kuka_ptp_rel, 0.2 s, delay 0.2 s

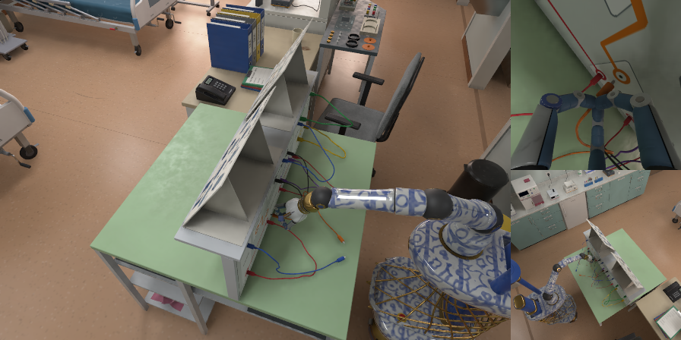R joints -41 53 -38 65 24 40 72, 739 200 125, 53 -4 -85, 37 -88 28, 0, tips 0 -7 134, 6 3 131, -6 7 135. Torso joints 468. Base. Camera 578 868 1185, 25 -61 -75, -93 -37 0

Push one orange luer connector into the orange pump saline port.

PTP_REL {A1 0.07, A2 0.05, A3 0.01, A4 -0.15, A5 0.00, A6 0.08, A7 -0.01}
GRIP(5.2)
